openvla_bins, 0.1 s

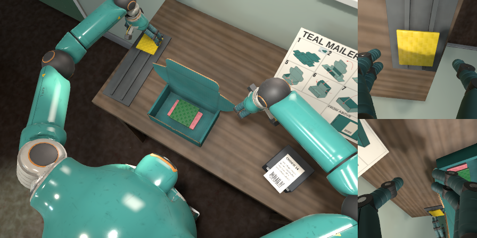R 223 -49 871, 2 4 100, -81 58 -1, 45, tips 0 -31 145, 12 31 146, -12 30 147. L -138 -338 1124, 15 20 97, -89 -39 22, 114, tips 0 66 146, 12 -65 147, -12 -65 147. Base. Camera 1042, -8 -31 -95

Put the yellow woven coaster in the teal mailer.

128 128 128 128 128 128 90 128 128 128 128 128 128 128 128 128 128 128 128 128 128 128 230 128 128 128 128 128 128 128 128 128 128 128 128
